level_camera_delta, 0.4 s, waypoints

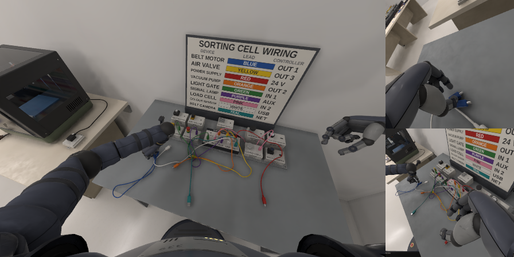R 411 339 216, -64 65 -41, -36 22 91, 16, tips 15 25 124, 15 69 125, 7 44 75, -10 40 66, -22 39 59. L -221 671 378, 0 100 1, 97 0 24, 6, tips 15 -33 123, 15 -65 125, 7 -43 74, -9 -40 66, -21 -39 59. Base. Head 0 50. Camera 1497, 0 77 64, 100 0 0

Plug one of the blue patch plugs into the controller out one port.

R499500502500500500501t500500500i500500500m500500500r500500500l501500499 L505513501499500500502t500503502i500504500m500500499r500500500l500500500 B500500500
